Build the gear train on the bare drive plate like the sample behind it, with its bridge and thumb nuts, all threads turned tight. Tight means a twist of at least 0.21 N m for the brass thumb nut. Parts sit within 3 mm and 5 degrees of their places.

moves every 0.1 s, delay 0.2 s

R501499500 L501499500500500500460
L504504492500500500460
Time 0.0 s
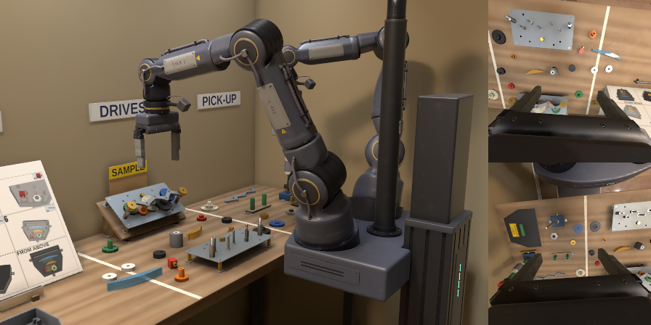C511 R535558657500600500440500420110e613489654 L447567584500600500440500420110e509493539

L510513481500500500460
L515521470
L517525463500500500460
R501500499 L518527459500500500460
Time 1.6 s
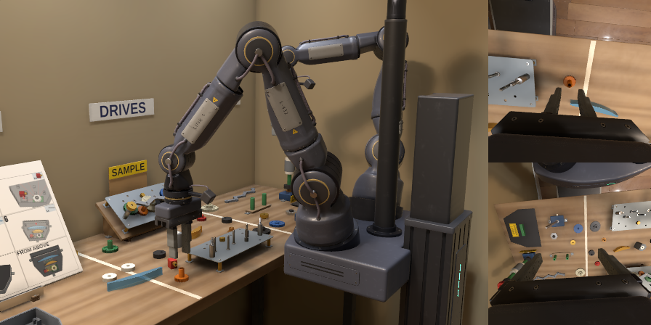C511 R535558657500600500440500420110e613489655 L464616544501600500439500420032e509494531

hold
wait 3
L501498500
hold
hold
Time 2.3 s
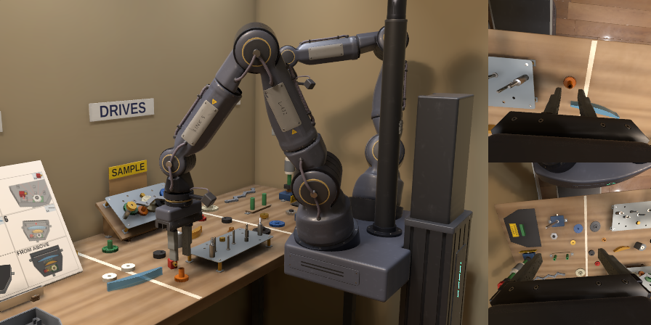C511 R535558657500600500440500420110e613489655 L464616545500600500440500420032e509494531

L501501499
L502508499
L502516499
L502519499
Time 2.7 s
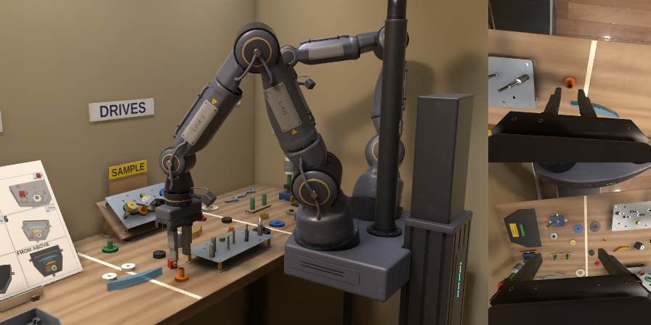C511 R535558657500600500440500420110e612489655 L464617544500600500440500420032e508495531

L502519499
L502515499
L501510500
L501504500
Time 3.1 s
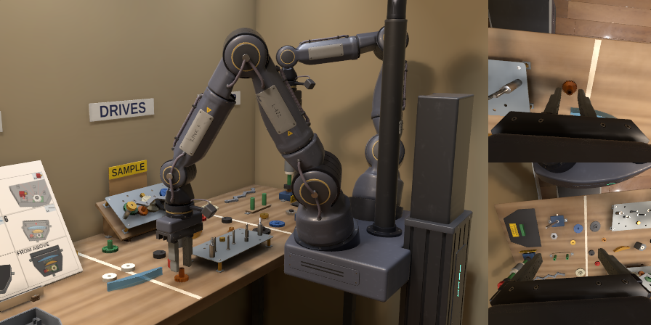C511 R535558657500600500440500420110e613489655 L465625544500600500440500420032e501498533

hold
hold
L501499500500500500468
hold
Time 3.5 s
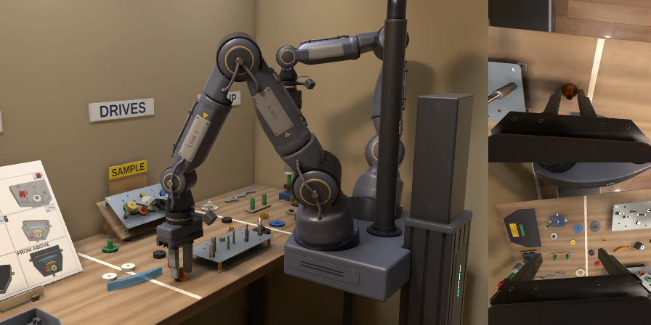C511 R535558657500600500440500420110e613489655 L465627544500600500440500420032e500499533

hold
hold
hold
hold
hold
